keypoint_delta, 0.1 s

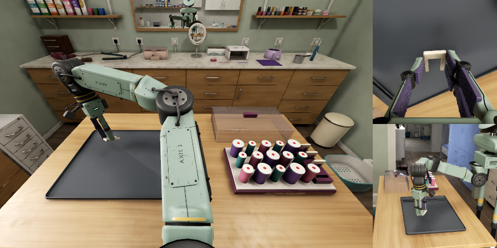R -312 396 428, 20 97 -13, -73 24 65, 37. Base. Camera 473, 0 63 78, 100 0 0

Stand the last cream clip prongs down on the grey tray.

R502507541464485445476487427 B500500500
